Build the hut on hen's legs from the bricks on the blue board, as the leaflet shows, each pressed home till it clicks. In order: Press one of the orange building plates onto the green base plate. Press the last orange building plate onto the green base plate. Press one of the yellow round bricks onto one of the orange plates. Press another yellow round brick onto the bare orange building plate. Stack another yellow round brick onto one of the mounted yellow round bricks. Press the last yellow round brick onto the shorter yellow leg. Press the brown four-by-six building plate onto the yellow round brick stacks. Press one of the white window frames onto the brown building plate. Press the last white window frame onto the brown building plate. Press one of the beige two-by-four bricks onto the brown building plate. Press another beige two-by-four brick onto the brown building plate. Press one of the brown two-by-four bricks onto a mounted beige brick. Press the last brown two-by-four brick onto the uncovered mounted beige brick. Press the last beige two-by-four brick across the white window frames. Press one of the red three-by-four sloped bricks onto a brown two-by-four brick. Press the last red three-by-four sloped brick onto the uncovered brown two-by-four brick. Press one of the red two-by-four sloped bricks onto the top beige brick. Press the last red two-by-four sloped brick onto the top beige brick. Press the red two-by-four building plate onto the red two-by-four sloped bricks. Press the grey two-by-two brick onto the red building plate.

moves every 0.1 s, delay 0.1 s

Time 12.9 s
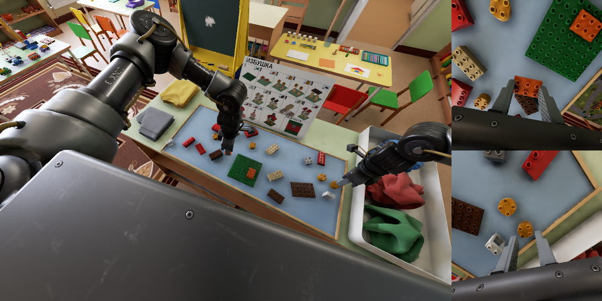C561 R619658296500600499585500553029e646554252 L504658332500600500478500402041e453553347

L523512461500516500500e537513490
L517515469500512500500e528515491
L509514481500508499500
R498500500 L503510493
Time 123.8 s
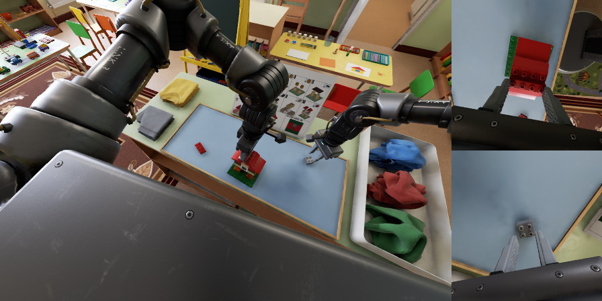C561 R596657325500600500479500598030e623549283 L519632316500600500445500416056e470536340

L499506498
L499506499
L499503498500498500500
hold
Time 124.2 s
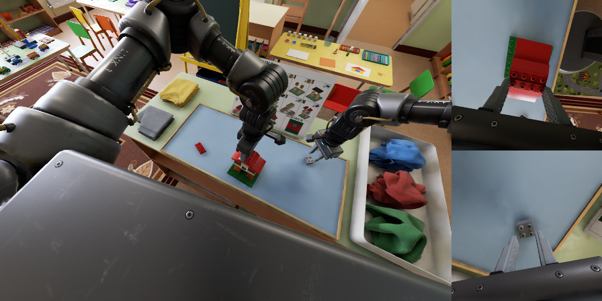C561 R596657325500600500479500598030e623549283 L519634316500600500445500417056e471537341

L498501499500501500500
L498501501500504500500
L500501501500502500500
L501502500501499500500
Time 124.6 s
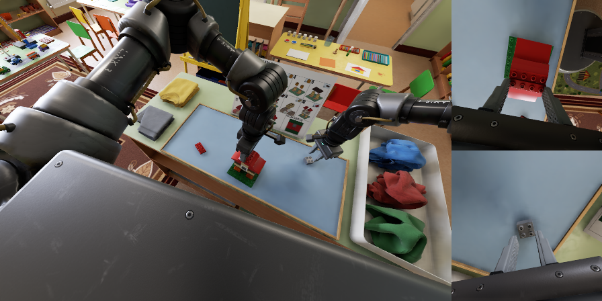C561 R596657325500600500479500598030e623549283 L519634316500600499444499417056e471537341

L500505499500498499500
L498509498499499498500
L497511498499500497500
L497513499498500498500
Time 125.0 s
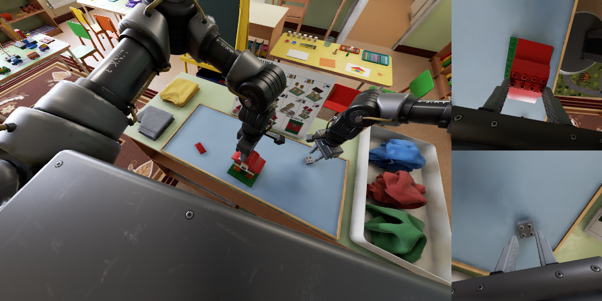C561 R596657326500600500479500598030e623549283 L519635317501600500445500417056e470538341

L497512499
hold
hold
L498507499
L499503499
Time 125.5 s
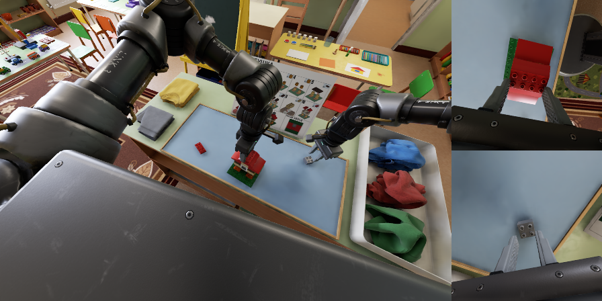C561 R596657326500600500479500598030e623549283 L519635317503600498445500417056e468539343

L499502499
L499501498500499500512
L499501498
L499500498500500500500
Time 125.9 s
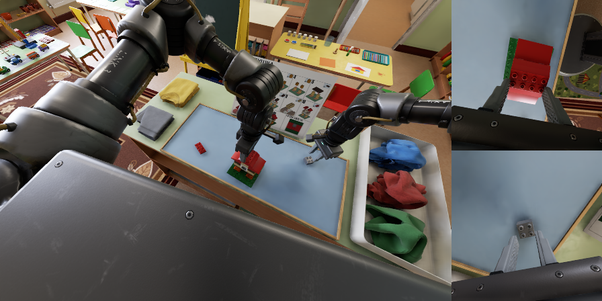C561 R596657325500600500479500598030e623549283 L519635316503600498445500416056e469539342

L499499498501500501500
L499496499502500503500
L499491499
L496488500501501501500
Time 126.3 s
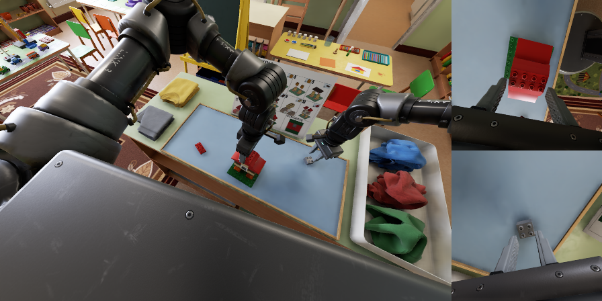C561 R596657325500600500479500598030e623549282 L519634316500600500445500417068e470538341

L487491505500503500500
L475497511500505500462e474496508
L463507517500508500500e464502511
L455516521500510500500e455509513
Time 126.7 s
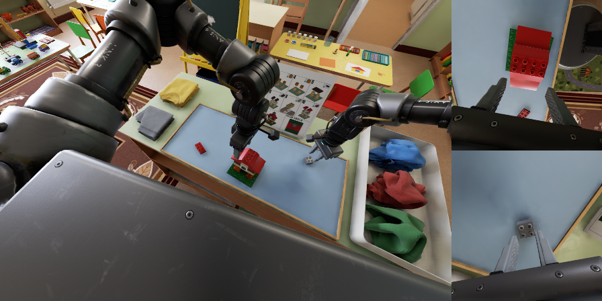C561 R596657325499600500479500598030e623549283 L512631320500600500440500420063e465534342

L452524523500510500500
L451528524500510500500
L450532524500511500500
L452532523500511500500
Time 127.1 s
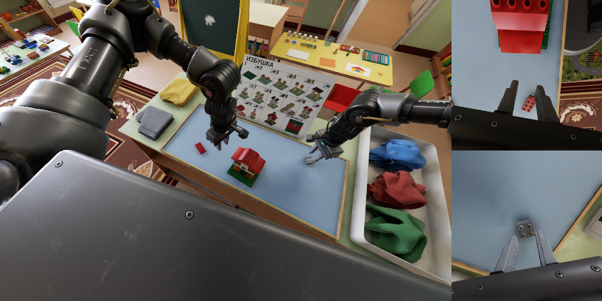C561 R596657325500600500479500598030e623549282 L493641330500600500429500430030e445540347

L452532523500511500500e455522500
L453531522501510500500e458519498
L460529519501509500500
L469525514500507500500e473520496
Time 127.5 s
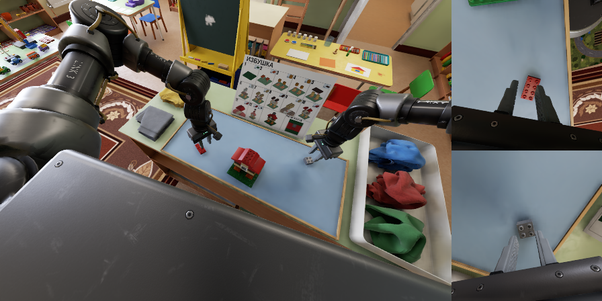C561 R596658325500600500479500598030e623551282 L473656340500600500419500441030e425550347

L482517507500504500500e483519497
L493507503e493513498
L499501500501501500500e500506500
Le503503501
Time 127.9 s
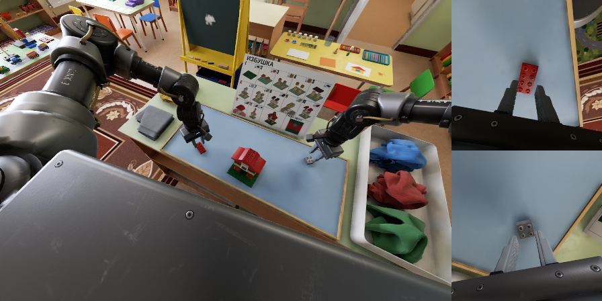C561 R596656325500600500479500598030e624549282 L467660343500600500416500445030e415555345

hold
hold
L499511500
L499521499
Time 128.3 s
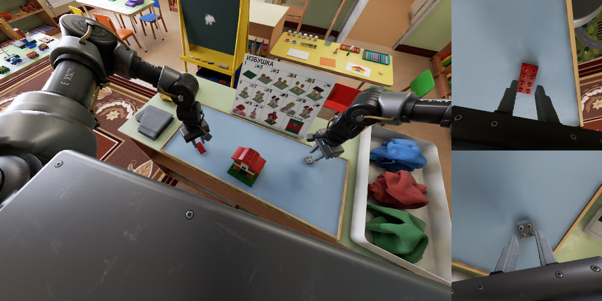C561 R596656325500600500479500598030e624548282 L467659343500600500416500446030e415554345

L499520499
L500511499
hold
L500502498500500500495
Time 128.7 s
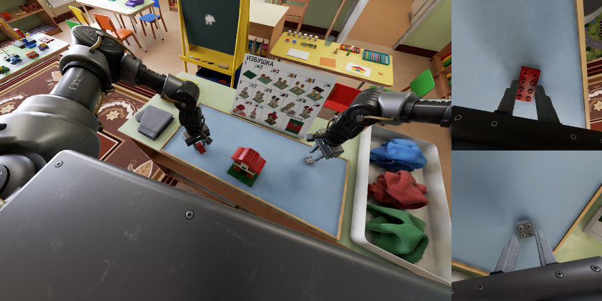C561 R596656325500600500479500598030e624548282 L466666343500600500416500446030e416560345

L500502499
L500503499
L499503499
L499503499500500500490
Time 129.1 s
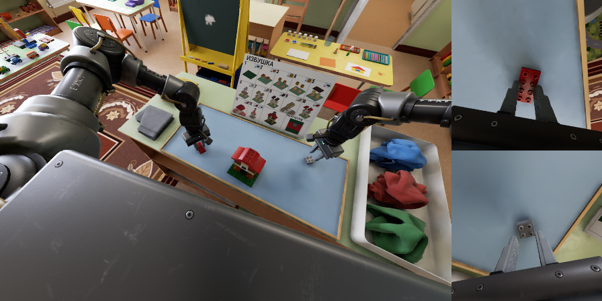C561 R596656325500600500479500598030e624548282 L467666343500600500416500446026e416560346

L499503499500500500490
L499503499500500500490
L499502499
L499500499
L500495499
L503488497500502500500
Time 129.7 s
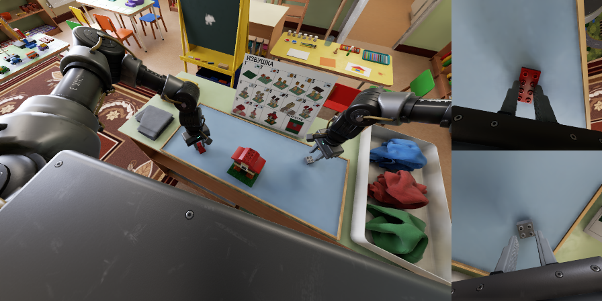C561 R596656325500600500479500598030e624548282 L467666343500600500416500446025e416560345

L511481493500507500500
L520475488500512500500
Re495504504 L530470483500518500500e534478506
L538467479500523500500
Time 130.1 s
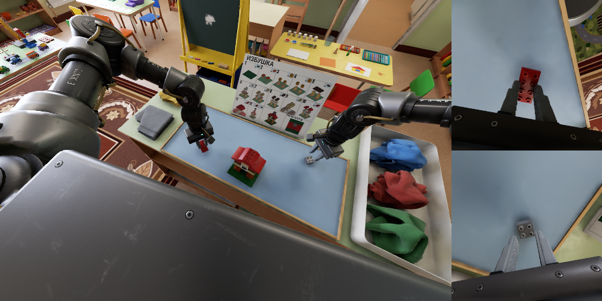C561 R596656325500600500479500598030e624548282 L473657340500600500410500457025e420555346

L541465477500525501500
L542465477500525500500
L542466477500526500500
L541467477500526500500
